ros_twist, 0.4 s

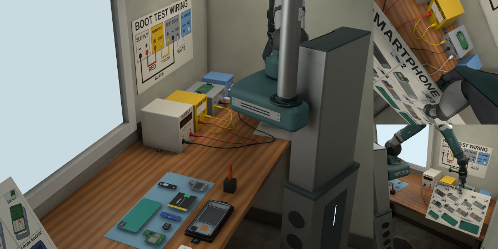R 375 -405 1054, -40 -44 -80, 77 32 -56, 30, tips 15 24 124, 21 69 126, 4 70 126. Base. Camera -763 1199 1755, 66 -61 -45, -69 -72 -4

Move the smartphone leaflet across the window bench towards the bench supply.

twist: {linear: {x: -0.004, y: -0.001, z: -0.005}, angular: {x: 0.00, y: 0.01, z: 0.00}}
gripper: {position: 0.026}
thumb: {thumb_x: -0.001, thumb_y: 0.009, thumb_z: 0.000}
index: {index_x: 0.000, index_y: -0.012, index_z: 0.000}
middle: {middle_x: 0.000, middle_y: -0.010, middle_z: 0.000}
cmd_vel: {linear: {x: 0.000, y: 0.000}, angular: {z: 0.000}}
